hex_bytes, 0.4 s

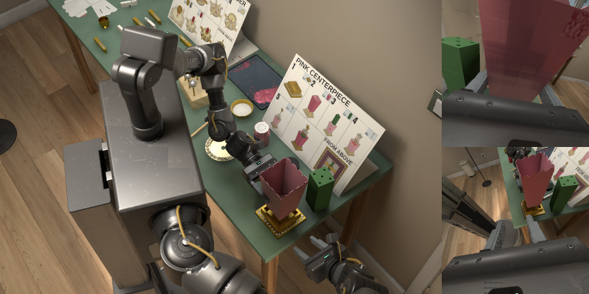R 152 1294 562, -44 57 70, 85 0 53, 45. L 99 1416 803, 57 9 -82, -82 0 -57, 87. Base. Camera 1565, -5 82 57, 100 6 0

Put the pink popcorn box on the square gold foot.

80080080080080080097E7A5806817800800800441800800800
